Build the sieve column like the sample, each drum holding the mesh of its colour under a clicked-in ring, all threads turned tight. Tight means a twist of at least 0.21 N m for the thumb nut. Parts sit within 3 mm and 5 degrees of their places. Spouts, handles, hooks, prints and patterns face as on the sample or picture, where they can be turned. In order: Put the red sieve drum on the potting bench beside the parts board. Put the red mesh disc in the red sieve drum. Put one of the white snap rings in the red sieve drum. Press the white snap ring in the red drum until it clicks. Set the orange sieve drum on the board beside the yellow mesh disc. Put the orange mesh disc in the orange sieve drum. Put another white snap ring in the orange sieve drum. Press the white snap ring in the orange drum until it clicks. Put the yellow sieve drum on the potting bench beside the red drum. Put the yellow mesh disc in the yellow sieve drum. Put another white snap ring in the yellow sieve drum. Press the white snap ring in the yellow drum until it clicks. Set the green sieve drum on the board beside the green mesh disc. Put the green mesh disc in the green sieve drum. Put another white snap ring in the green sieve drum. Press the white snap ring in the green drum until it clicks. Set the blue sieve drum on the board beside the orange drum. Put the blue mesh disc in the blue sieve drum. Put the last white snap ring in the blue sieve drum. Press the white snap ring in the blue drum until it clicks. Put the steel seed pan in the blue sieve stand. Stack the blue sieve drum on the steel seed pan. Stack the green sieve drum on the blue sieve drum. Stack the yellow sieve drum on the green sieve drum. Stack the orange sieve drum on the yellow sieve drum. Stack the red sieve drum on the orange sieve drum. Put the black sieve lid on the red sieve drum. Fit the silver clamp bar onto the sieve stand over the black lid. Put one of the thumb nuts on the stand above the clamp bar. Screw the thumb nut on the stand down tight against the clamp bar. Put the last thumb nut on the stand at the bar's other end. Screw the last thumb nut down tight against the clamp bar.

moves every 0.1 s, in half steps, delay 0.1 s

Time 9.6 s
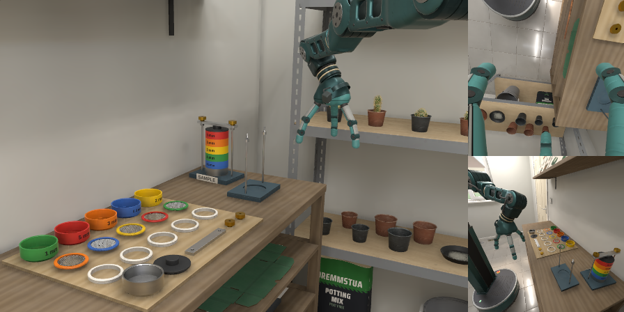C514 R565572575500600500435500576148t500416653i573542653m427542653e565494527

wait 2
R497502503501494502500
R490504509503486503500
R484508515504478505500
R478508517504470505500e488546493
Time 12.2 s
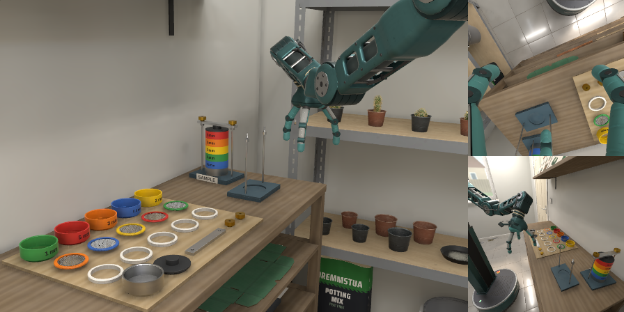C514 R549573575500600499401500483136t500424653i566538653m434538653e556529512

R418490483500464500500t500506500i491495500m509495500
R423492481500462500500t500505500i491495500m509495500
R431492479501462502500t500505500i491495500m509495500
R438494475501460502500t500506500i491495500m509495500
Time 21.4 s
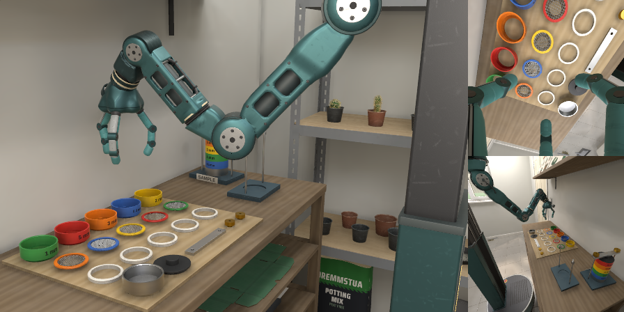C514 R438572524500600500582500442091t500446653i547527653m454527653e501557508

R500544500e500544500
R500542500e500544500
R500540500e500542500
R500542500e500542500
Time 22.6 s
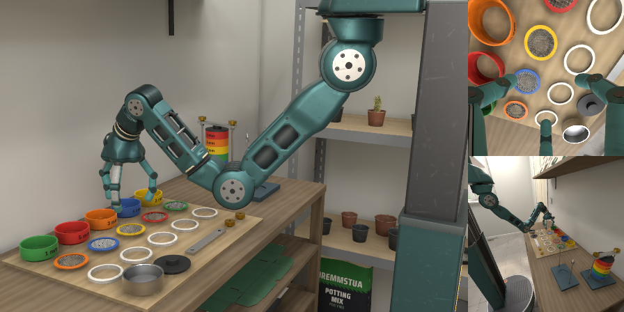C514 R438600524500600500582500442091t500446653i547527653m454527653e501584508

R500534500e496540501
R500522500e494530502
R501512502e496516501
hold
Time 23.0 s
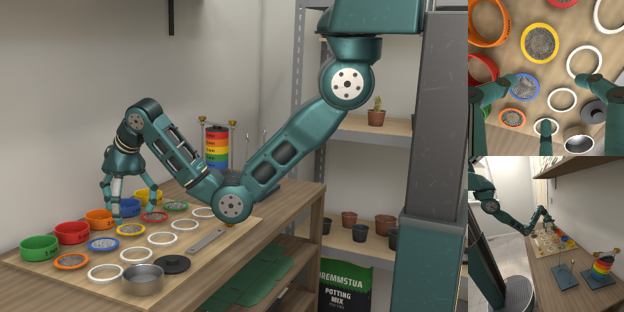C514 R438606524500600500582500442091t500446653i547527653m454527653e501592508

R500500500
hold
hold
R486504502
R469508507
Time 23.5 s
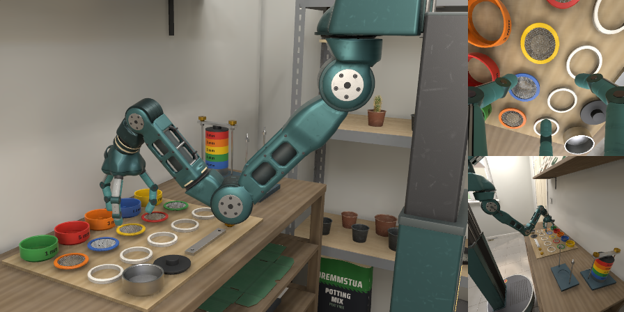C514 R438606524500600500582500442091t500446653i547527653m454527653e501593508

R447510512500496500500
R427514516500494500500
R413516518500492500500
R407516518501490502500
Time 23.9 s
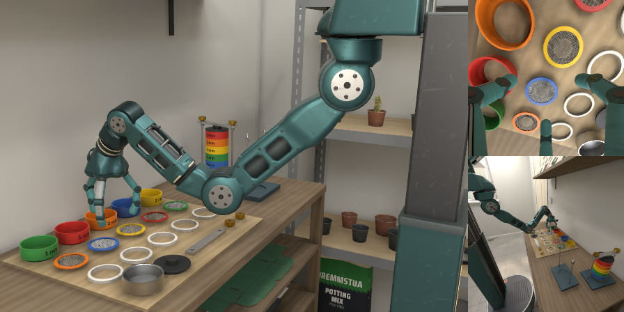C514 R425609527501600500583499445091t500446653i547527653m454527653e495588509

R409516517501490502500
R417514517501492502500
R437510513
R457506509501498504500
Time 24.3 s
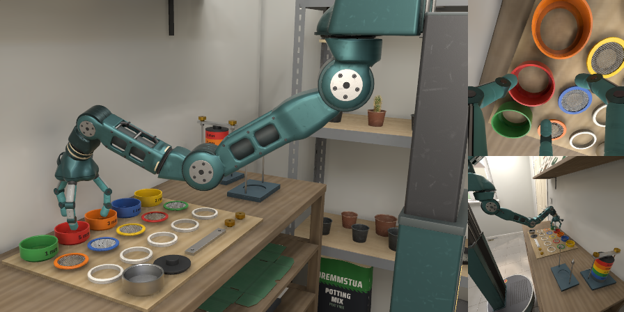C514 R408612531502600500587499450091t500446653i547527653m454527653e485575512

R476504505
hold
hold
hold
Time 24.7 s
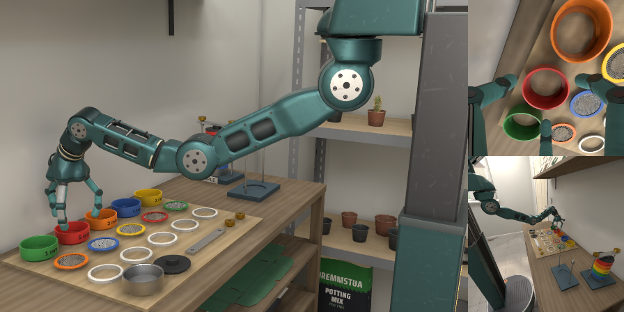C514 R403612531500600500587500451091t500446653i547527653m454527653e482570512

R499514498498498501500
R499530496
R499538498
R500532500
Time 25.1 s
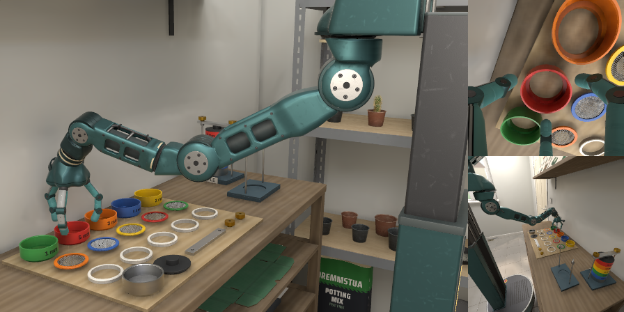C514 R403616531500600499587500451091t500446653i547527653m454527653e482571512

R500520500
hold
hold
hold
Rt500505500i496498500m504497500
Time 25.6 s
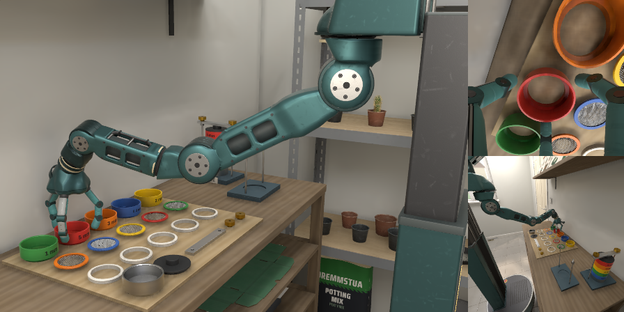C514 R403620531500600500587500451091t500446653i547527653m454527653e483572512

Rt500511500i491495500m509495500
Rt500512499i490494499m510494499
Rt500511499i490494499m510494499
Rt500503499i497498499m504498499
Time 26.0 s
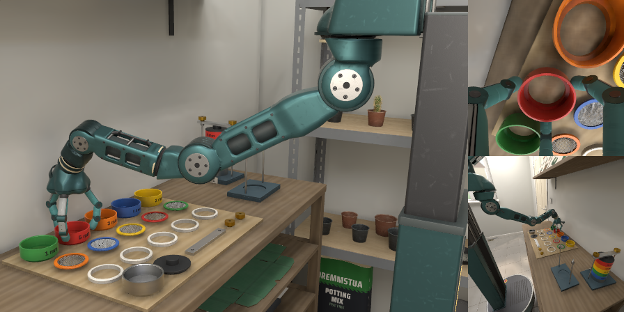C514 R403620531500600500587500451077t500454653i541524653m459523653e483572512

Rt500508498i491495498m511494498
Rt500513497i484491496m517490496
Rt500514497i483490496m518489495
R501490502
R502474501
R511456509500502500500
R525444522500506500500
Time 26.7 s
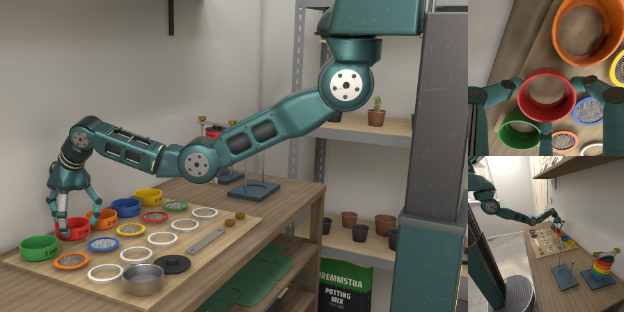C514 R403616531500600500587500451075t500455652i540523652m460523652e483571512

R546450540500512500500
R566470557500516500500
R577492567499518498500
R582500571499522498500
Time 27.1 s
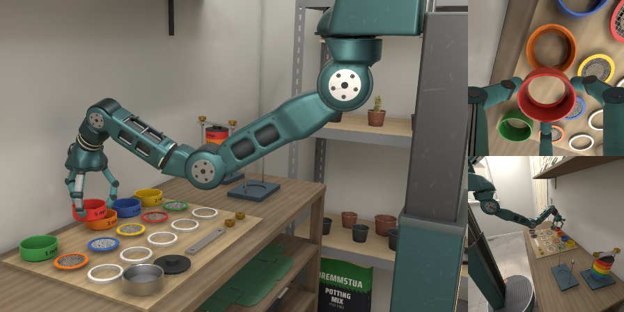C514 R414608541499600500582501443075t500455652i540523652m460523652e487576516

R583504573501524498500
R583504573501526498500
R582504571499528498500
R583504573499528498500
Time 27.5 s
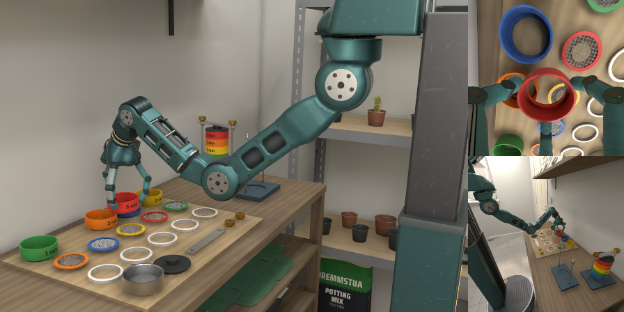C514 R431608556499600500571500430075t500455652i540523652m460523652e496585522

R583506573499528498500
R583506573500530500500
R583508573500530500500
R582508571501528498500
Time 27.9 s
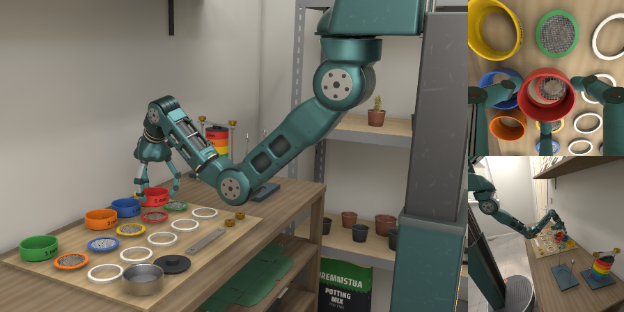C514 R449610571499600499554500416075t500455652i540523652m460523652e504590529

R582510571501528498500
R582514571500526500500
R582516571500524500500
R583518573499522498500
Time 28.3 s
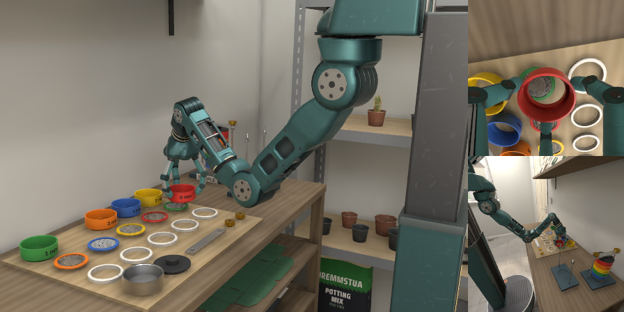C514 R466612586499600499537500407075t500455652i540523652m460523652e513593535

R578516570501520498500
R574518565502516499500
R559522551502512499500
R537528533
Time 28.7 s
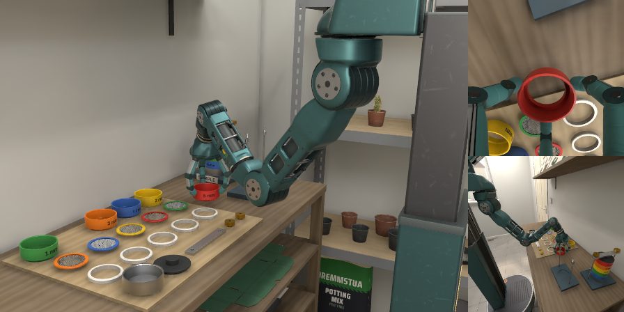C514 R483616600500600500524500403075t500455652i540523652m460523652e521595540

R517530516500502500500
R506528505
R500522500
hold
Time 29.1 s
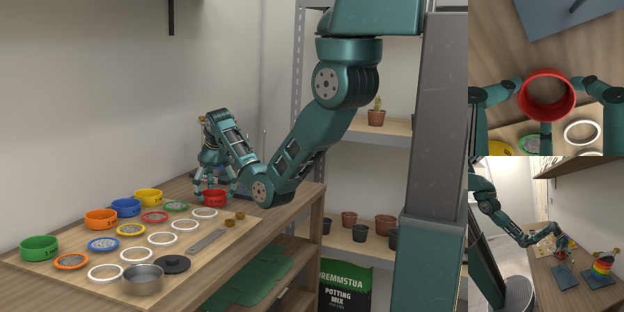C514 R486622603500600499522499403075t500455652i540523652m460523652e525597541

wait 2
R500502500
Rt500507499i492495499m509494499
Rt500499500i500500501m500500501
Ri501500500m499500500
Rt500499500i501501500m499501500
Rt500498500i502501500m499501500
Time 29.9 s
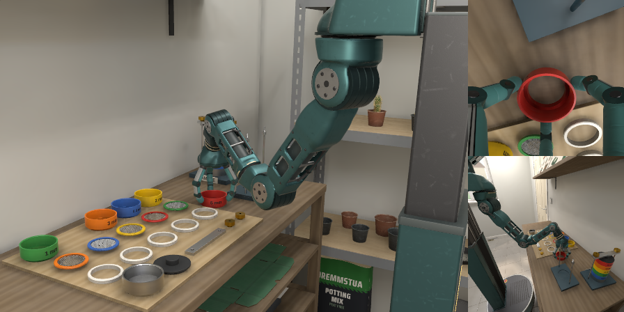C514 R486622603500600500522500403078t500453652i541524653m459524653e525597540

Rt500497500i502501500m498501500
Rt500493500i505503500m494503500
Rm495503500
Rt500496500m497502500
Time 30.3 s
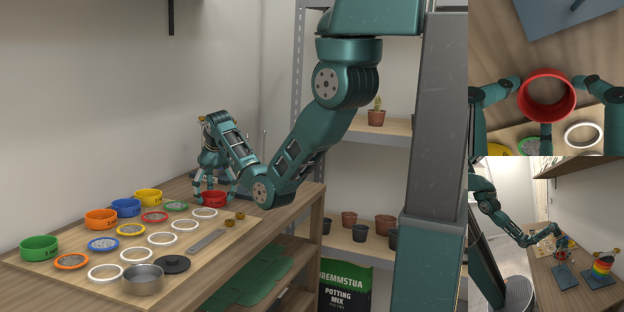C514 R486623603500600500522500403084t500450652i544525653m456525653e525597540

hold
R498490499
R497476497
R485466486
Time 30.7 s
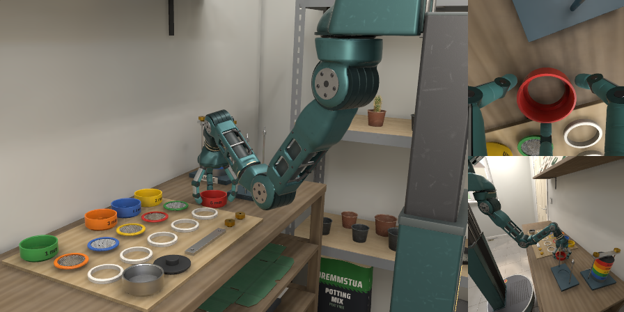C514 R486622603500600500522500403092t500446652i547527653m453527653e525597540

R470466469500498500500
R451472450500496500500
R437484436500492500500
R427494426500492500500
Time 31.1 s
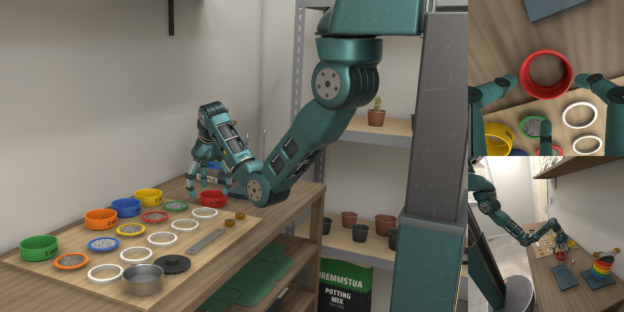C514 R480616597500600500524500403092t500446652i547527653m453527653e521595539

R427502424499492498500
R427504424500490500500
R427506424500490500500
R428508428498492501500
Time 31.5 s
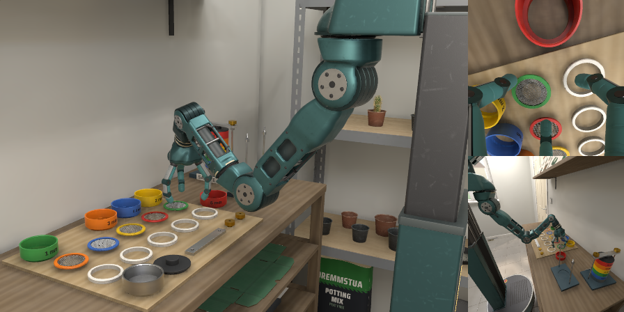C514 R465615581500600500530500405092t500446652i547527653m453527653e514595532

R431508431498494501500
R443506442500494500500
R458504456
R475502474
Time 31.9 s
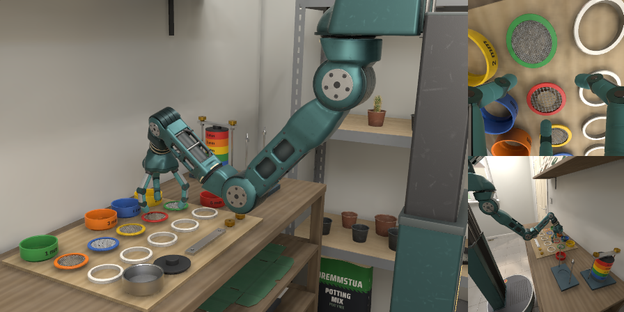C514 R451617567500600500535500406092t500446652i547527653m453527653e507594525

hold
R499502498
hold
hold
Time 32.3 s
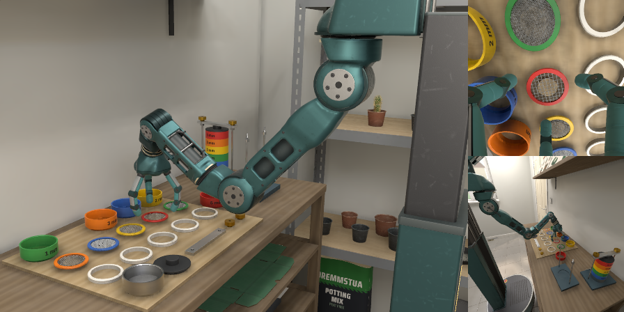C514 R448617564500600500535500406092t500446652i547527653m453527653e505593524

R502510499t500501500i499499500m501499500
R506520500t500506500i493496500m506496500
R506528500t500502500i498499500m502499500
R502526501t500504500i495497500m505497500
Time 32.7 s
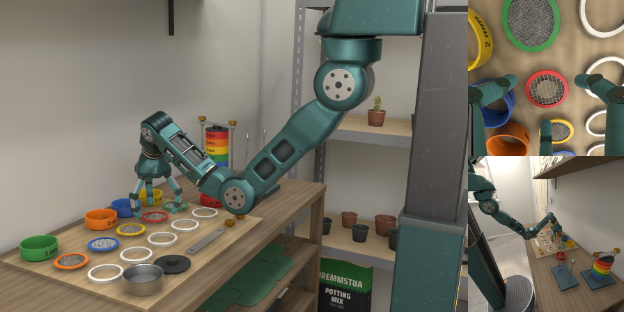C514 R448619564500600500535500406089t500447652i545526653m455526653e507594523

R500524500t500499500i501501500m499500500
R500516500
R500508500t500499500
R500504500
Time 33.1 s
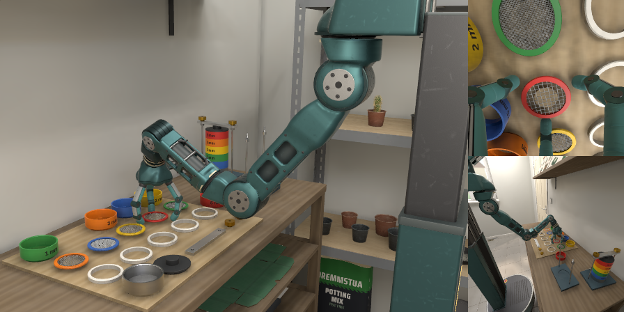C514 R449624564500600500535500406083t500449652i543525653m457525653e508595523

Rm498501500
hold
Rt500503500i498499500m502499500
Rt500508500i493496500m507496500
Rt500512500i490494500m510494500
Rt500512500i490494500m510494500
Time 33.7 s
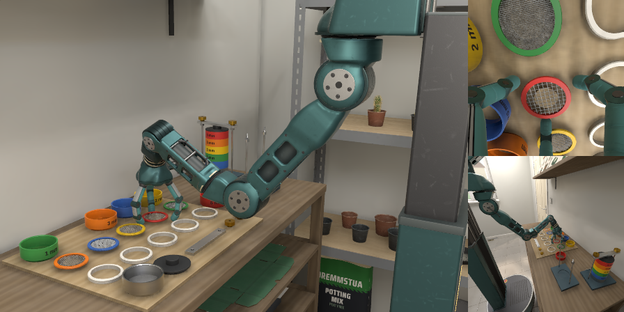C514 R449624564500600500535500406081t500452652i543525652m458524652e508595523

Rt500512500i490494500m510494500
Rt500502499i497498499m503498499
Rt500505498i491495498m509495498
Rt500509497i485492496m514492496
R501502502t500511497i485491496m515492496
R504490505
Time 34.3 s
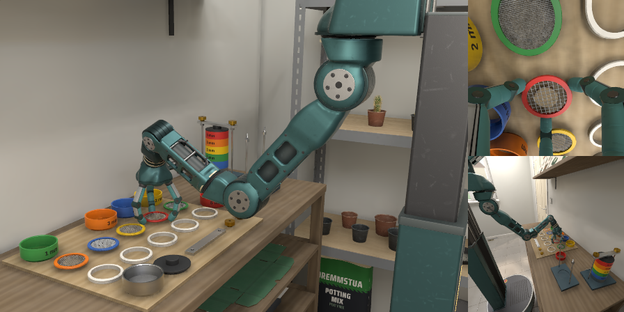C514 R448624564500600500535500406067t500459652i537521652m464521652e508595523

R512478513
R528470531
R546470547
R558474560500502500500
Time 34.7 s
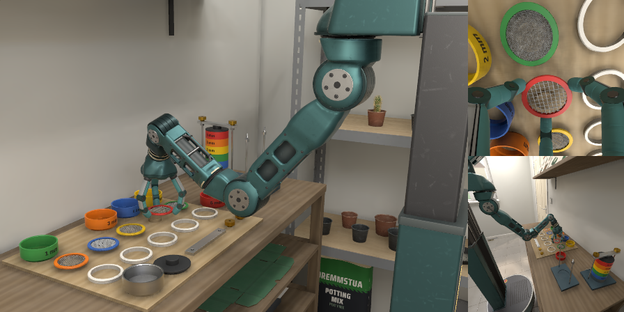C514 R452620568500600500535500406067t500460652i537521652m464521652e509595524

R563478564500506500500
R557484558500518500500
R546490549500530500500
R537494541500536500500
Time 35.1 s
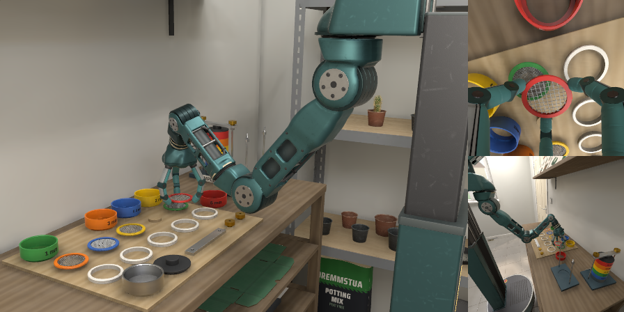C514 R465616581500600500527500404067t500460652i537521652m464521652e513595531

R533496534500536500500
R530496531500536500500
R528498531499536498500
R528498531501536498500
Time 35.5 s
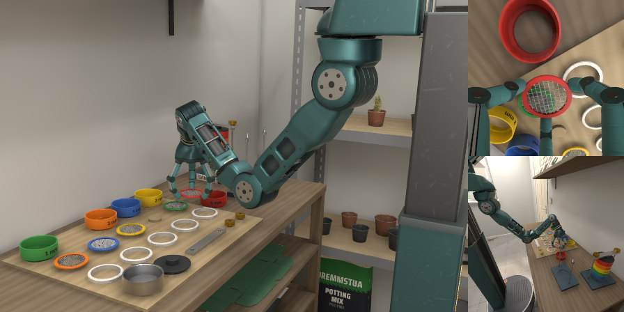C514 R472615588499600500501500400067t500460652i537521652m464521652e514594535

R528498531501534498500
R530500531500534500500
R533500532500536500500
R534500536500536500500
